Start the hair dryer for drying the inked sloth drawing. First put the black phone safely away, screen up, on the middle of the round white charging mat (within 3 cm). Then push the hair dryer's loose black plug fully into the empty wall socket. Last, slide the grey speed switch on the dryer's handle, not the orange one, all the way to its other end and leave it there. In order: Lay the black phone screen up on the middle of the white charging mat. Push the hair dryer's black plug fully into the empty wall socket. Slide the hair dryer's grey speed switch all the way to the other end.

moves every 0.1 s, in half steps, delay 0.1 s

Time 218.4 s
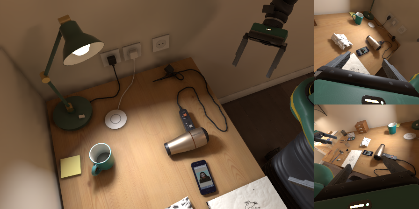C559 R574657371461557428420517557107e627562373 L575660271445568549550480584110e664559257

R450514414520472503500
R449520411520470503496 L502498498
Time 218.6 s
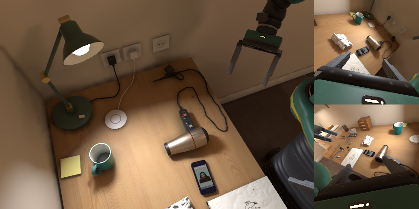C559 R570658364466560428415514551107e627561370 L575660271445568549550480584110e664559257

R448530413520470503500
R452538418520472503500
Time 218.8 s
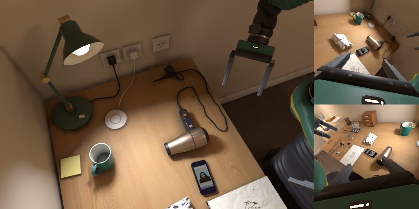C559 R563662352476566429409509540103e623561367 L575660270445568549550480584110e664559257

R455544422520472503500
R457546427520470503496
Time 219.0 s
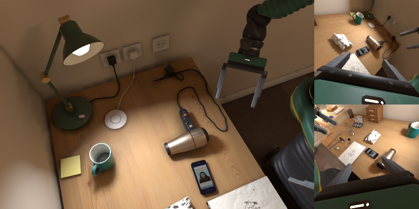C559 R559666346481570431406507533103e621561367 L575660271445568549550480584110e664559257

R458552431521468505500
R458558433521470505500
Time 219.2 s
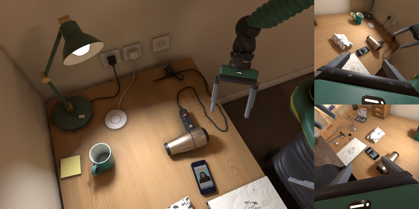C559 R553673336490576436402503519099e613564369 L575660271445568549550480584110e664559257

R460566433522470503500
R459572435522470503495
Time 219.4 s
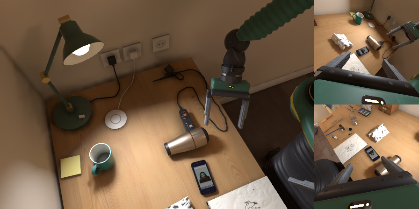C559 R550678331495579439401502510099e609566369 L575660271445568549550480584110e664559257

R461576439519470505500
R464578442519470505500
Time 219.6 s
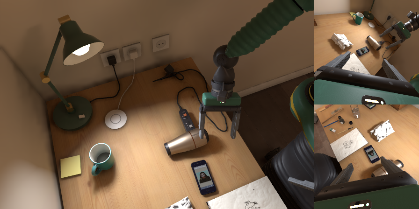C559 R544688322503584446400500496094e595573368 L575660271445568549550480584110e664559257

R466582446519472505500
R470586447519474505500
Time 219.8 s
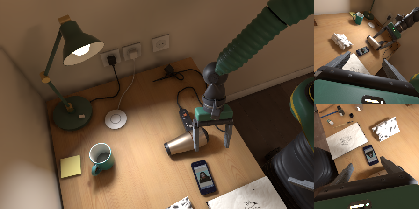C559 R541697316507588453401500485094e585578364 L575660271445568549550480584110e664559257

R479586450516482504500
R491582456510490503497
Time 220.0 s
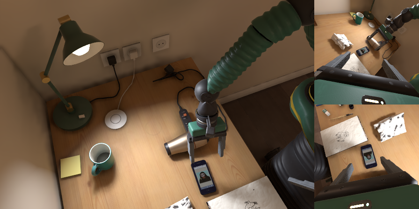C559 R538704312510590457402500478094e581582361 L575660271445568549550480584110e665559257

R499566469506496503497e460548482
R503546482e475534492
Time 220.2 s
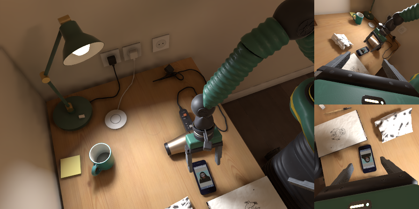C559 R538713308511591460403501475091e576588356 L575660270445568549550480584110e665559257

R503522492
R503504496
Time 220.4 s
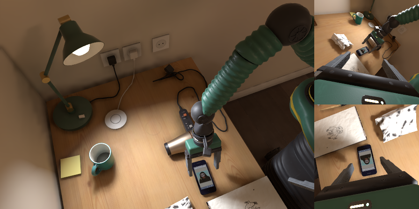C559 R538718306510591461403500475091e572592355 L575660271445568549550480584110e665559257

hold
hold
